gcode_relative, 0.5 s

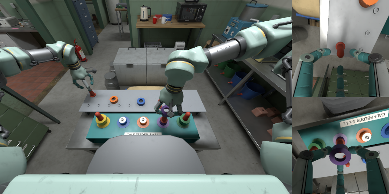R 352 -98 221, 0 0 -100, 67 74 0, 48, tips 0 -33 146, 27 16 146, -28 16 146. L 577 395 159, 0 0 -100, -77 -64 0, 57, tips 0 36 146, 32 -18 147, -31 -18 146. Base. Head 0 50. Camera 103 1 620, 64 0 -77, 0 -100 0

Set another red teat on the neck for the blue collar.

T1 G91 G1 X0.3 Y0.1 Z-55.3 A0.0 B0.0 C0.0 S33.5
T2 G91 G1 X-0.2 Y0.1 Z-31.7 A0.0 B0.0 C0.0 S41.6
T2 M100 (thumb) 0.0 -6.4 0.0
T2 M100 (index) -6.8 3.6 0.0
T2 M100 (middle) 5.5 2.9 0.0
